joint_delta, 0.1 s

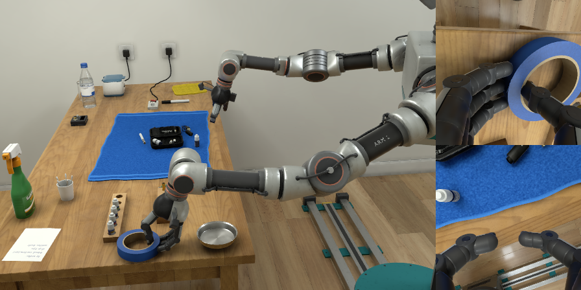R joints 75 9 -45 35 -140 83 -78, 808 -169 87, 29 -3 -96, 7 -100 5, 21, tips 0 -20 129, 23 102 130, 0 18 131, -23 102 130. L joints 58 37 -21 40 -144 76 4, 749 559 22, 33 13 -94, 88 33 35, 14, tips 0 22 144, 23 -4 145, 0 -10 147, -23 -5 145. Torso joints 598. Base. Camera 294 1517 769, 26 -87 -41, -96 -27 -3

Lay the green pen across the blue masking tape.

Rt500500499i500501500m500500500r500501500 L499500500500500499500486t500489496i500504498m500511496r500505498 B500500500
